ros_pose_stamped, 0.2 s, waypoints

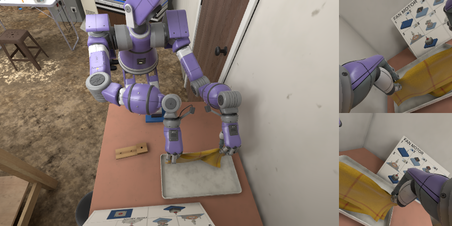R 675 38 928, 15 -3 -99, 97 -18 15, 2, tips 14 36 123, 18 49 125, 4 56 123, -12 47 122. L 698 243 926, 15 -1 -99, -98 10 -15, 1, tips 17 -31 124, 23 -46 124, 5 -48 125, -13 -47 122. Base. Camera 914 -86 1564, -57 20 -80, 25 97 6
right_pose: {position: {x: 0.6755, y: 0.0382, z: 0.9283}, orientation: {x: 0.766, y: 0.638, z: 0.048, w: 0.060}}
right_gripper: {position: 0.0019}
right_thumb: {thumb_x: 0.0136, thumb_y: 0.0358, thumb_z: 0.1234}
right_index: {index_x: 0.0184, index_y: 0.0493, index_z: 0.1251}
right_middle: {middle_x: 0.0041, middle_y: 0.0560, middle_z: 0.1233}
right_ring: {ring_x: -0.0124, ring_y: 0.0473, ring_z: 0.1216}
left_pose: {position: {x: 0.6983, y: 0.2431, z: 0.9257}, orientation: {x: -0.669, y: 0.739, z: -0.055, w: 0.053}}
left_gripper: {position: 0.0010}
left_thumb: {thumb_x: 0.0169, thumb_y: -0.0310, thumb_z: 0.1240}
left_index: {index_x: 0.0228, index_y: -0.0463, index_z: 0.1244}
left_middle: {middle_x: 0.0047, middle_y: -0.0476, middle_z: 0.1255}
left_ring: {ring_x: -0.0127, ring_y: -0.0466, ring_z: 0.1216}
base: {forward: 0.0000, left: 0.0000, turn_left: 0.000}

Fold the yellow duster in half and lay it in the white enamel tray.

right_pose: {position: {x: 0.6513, y: 0.0462, z: 0.9537}, orientation: {x: 0.767, y: 0.639, z: 0.035, w: 0.043}}
right_gripper: {position: 0.0000}
right_thumb: {thumb_x: 0.0164, thumb_y: 0.0507, thumb_z: 0.1183}
right_index: {index_x: 0.0193, index_y: 0.0374, index_z: 0.1205}
right_ring: {ring_x: -0.0124, ring_y: 0.0472, ring_z: 0.1216}
left_pose: {position: {x: 0.6801, y: 0.2500, z: 0.9569}, orientation: {x: -0.670, y: 0.740, z: -0.043, w: 0.038}}
left_gripper: {position: 0.0000}
left_thumb: {thumb_x: 0.0164, thumb_y: -0.0478, thumb_z: 0.1189}
left_index: {index_x: 0.0199, index_y: -0.0374, index_z: 0.1204}
left_middle: {middle_x: 0.0049, middle_y: -0.0416, middle_z: 0.1221}
left_ring: {ring_x: -0.0126, ring_y: -0.0467, ring_z: 0.1213}
base: {forward: -0.0002, left: -0.0001, turn_left: 0.000}
